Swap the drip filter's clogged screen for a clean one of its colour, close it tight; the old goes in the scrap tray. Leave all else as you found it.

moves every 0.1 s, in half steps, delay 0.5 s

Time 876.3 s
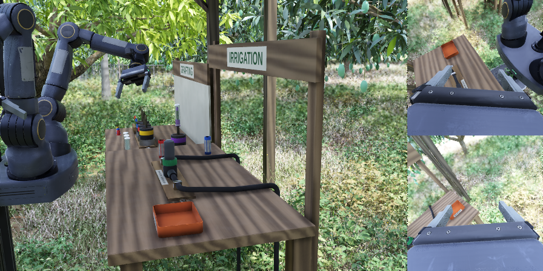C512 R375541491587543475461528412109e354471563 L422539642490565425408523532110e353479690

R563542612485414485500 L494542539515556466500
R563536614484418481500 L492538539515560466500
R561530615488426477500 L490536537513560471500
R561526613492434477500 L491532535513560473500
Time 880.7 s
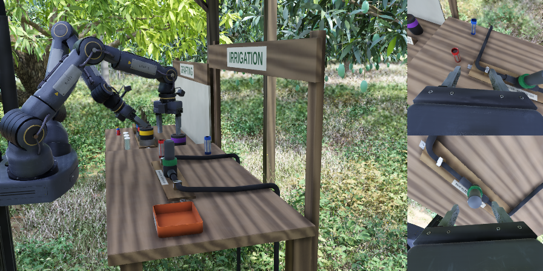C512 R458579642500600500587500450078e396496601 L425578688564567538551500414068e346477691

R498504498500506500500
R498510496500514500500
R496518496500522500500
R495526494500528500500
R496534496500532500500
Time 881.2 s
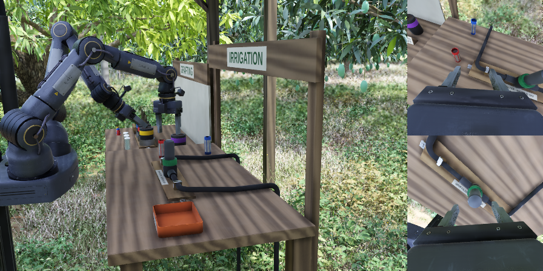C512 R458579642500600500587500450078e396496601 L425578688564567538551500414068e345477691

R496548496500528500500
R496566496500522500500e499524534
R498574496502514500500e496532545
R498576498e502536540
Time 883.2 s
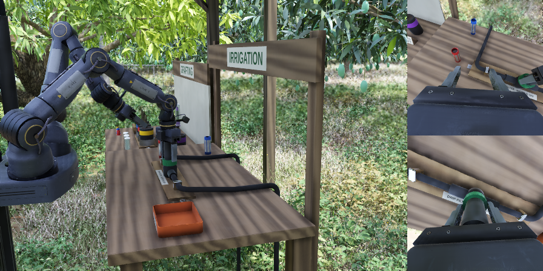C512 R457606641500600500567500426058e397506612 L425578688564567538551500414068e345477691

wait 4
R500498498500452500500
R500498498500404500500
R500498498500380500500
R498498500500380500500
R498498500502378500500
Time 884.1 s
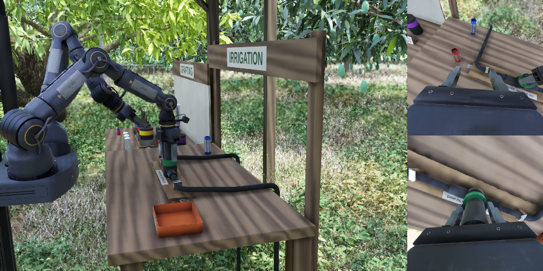C512 R457606641500600500567500426057e397506612 L425578688564567538551500414068e345477691

R496498500502380500500
R496498500502378500500
R494498501500380500500
R494498499500380500500
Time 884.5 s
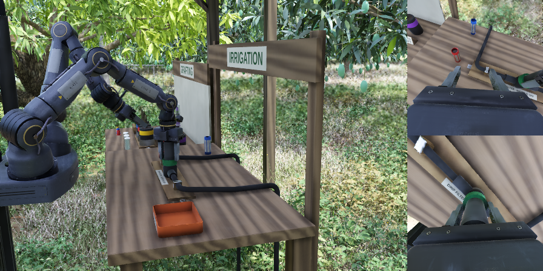C512 R457606641500600499595500470057e400505608 L425578688564567538551500414068e345477691

R492498499500380502500
R492498499500378502500
R492498497500380502500
R490498497500380504500
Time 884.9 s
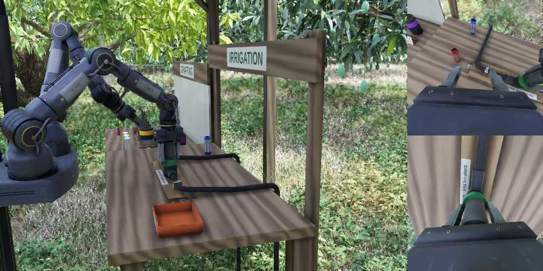C512 R458606641500600500584500554057e405505601 L425578688564567538551500414068e345477691

R489498495498380504500
R491498495498382502500
R491498493498380502500
R491498493498380502500e525518469
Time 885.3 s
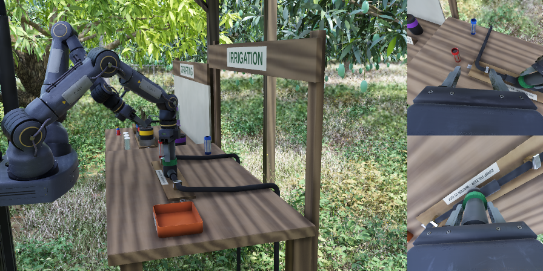C512 R458606642501600500513500599057e409505595 L425578688564567538551500414068e345477691

R493498491496380502500e525520471
R493498491496380500500
R495498490498378500500
R495498490498378500500
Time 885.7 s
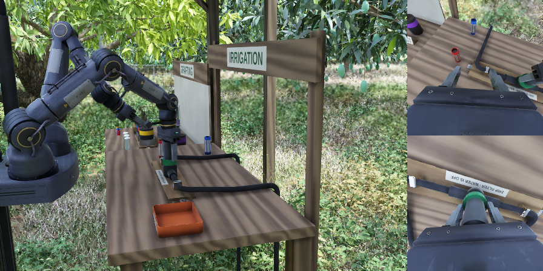C512 R458606642501600501433500574057e413507589 L425578688564567538551500414068e345477691

R497498490498378500500
R497498492498378500500
R499498492498380498500
R499498492498380498500
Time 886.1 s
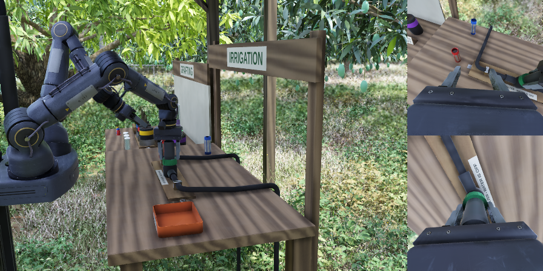C512 R458606642500600501400500498057e418511584 L425578688564567538551500414068e345477691

R499498494498382500500
R499498494500380500500
R499498494500378500500
R500498496500382500500e515526485
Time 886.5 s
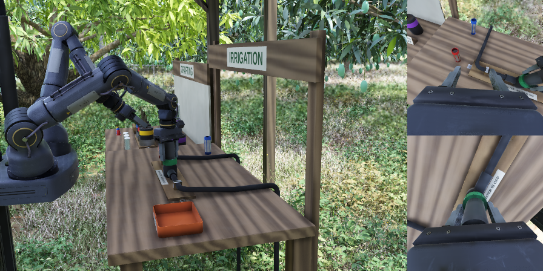C512 R457606642500600501438500422057e421515579 L425578688564567538551500414068e346477691

R500498496500386500510
R500498498500422500500
R500498498500464500500
R498498498500490500500
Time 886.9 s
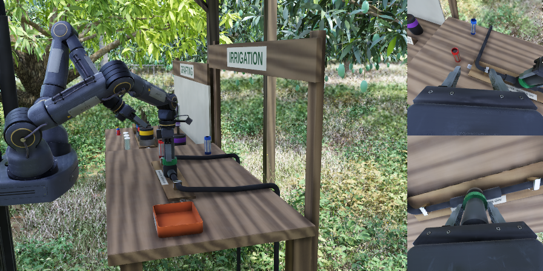C512 R457605642500600500520500402057e424518576 L425578688564567538551500414068e346477691

hold
hold
hold
hold
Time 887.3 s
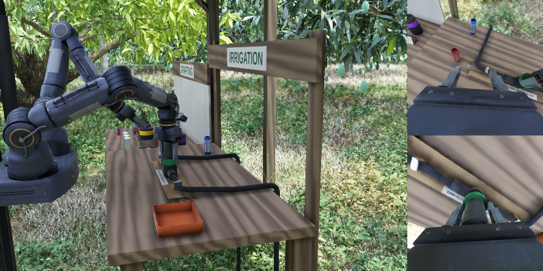C512 R457605641500600500580500441057e426522573 L425578688564567538551500414068e346477691

hold
R498498500500548500500
R498498500500596498500
R498498500500618498500
R498498500500622500500e491486513
R498500498500620500500
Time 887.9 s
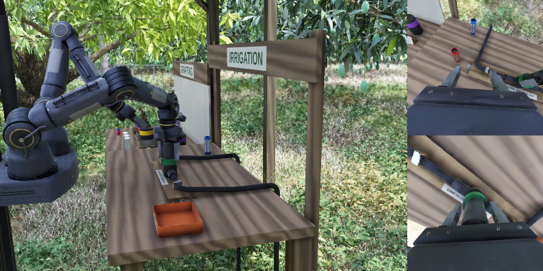C512 R457605641500600500583500444067e426522573 L425578688564567538551500414068e346477691

R500500498500620500500
R498498498500622500500
R498498498500620500500
R498498498500618500500
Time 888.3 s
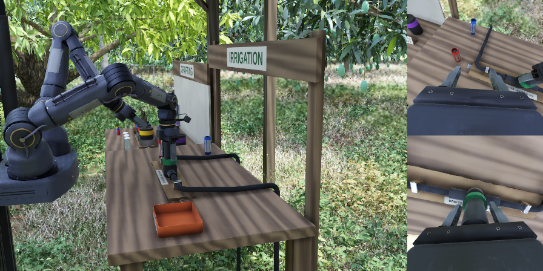C512 R457605641500600500543500410067e425519575 L425578688564567538551500414068e346477691

R498498498500620500500
R498498500500622498500
R498498498500622500500
R498498498500622500500
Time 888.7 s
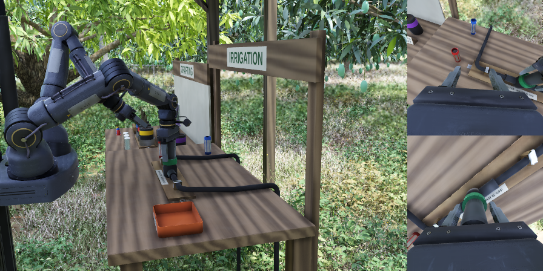C512 R457605641500600500458500409067e422516578 L425578688564567538551500414068e346477691

R500500498500620500500
R498500500500618500500
R498498498500622500500e486492521
R498498498500620500500
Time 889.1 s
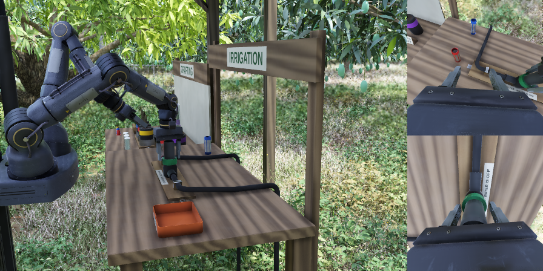C512 R457605641500600500404500472067e419511583 L425578688564567538551500414068e346477691

R498500498500620500500
R500500498500622500500
R498498498500620500500
R498498498500620500500
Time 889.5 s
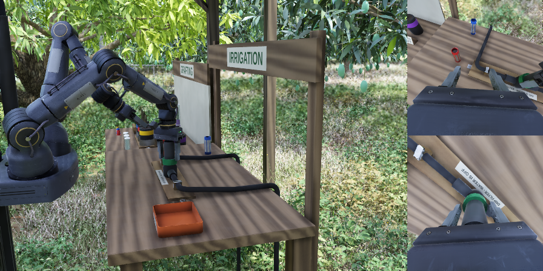C512 R457606642500600500417500556067e415508588 L425578688564567538551500414068e346477691

R498498498500620500500
R500500498500622500500
R500500498500622500500
R498498498500622500500
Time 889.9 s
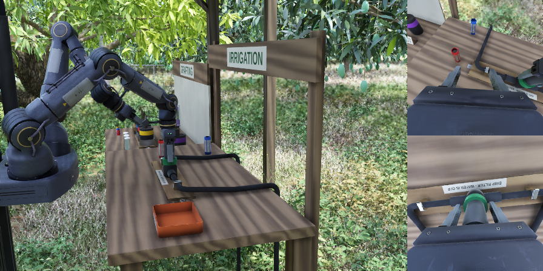C512 R457606641500600500488500599067e411506593 L425578688564567538551500414068e345477691

R498498498500620498500
R498498498500622498500
R498500498500622500500
R498500498500620500500
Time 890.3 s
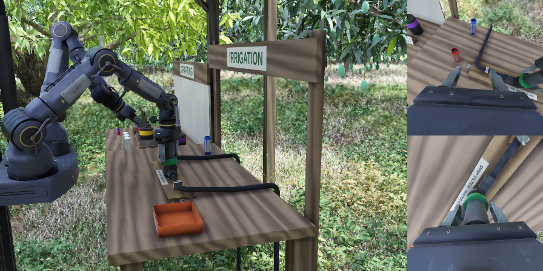C512 R457606641500600500568500573067e406505599 L425578688564567538551500414068e345477691

R498498498500612500460
R498498498500578500460
R498498498500536500460
R500500498500510500460
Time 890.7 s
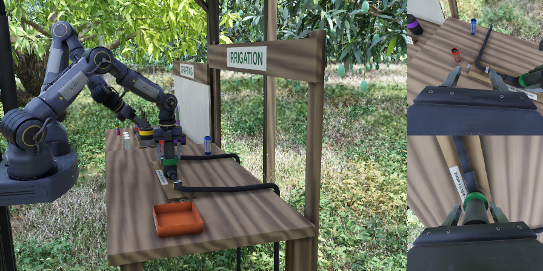C512 R457606641500600500600500495067e401505606 L425578688564567538551500414068e345477691

R498498498500502500490
R498498498500500500490
R498498498500500500490
hold
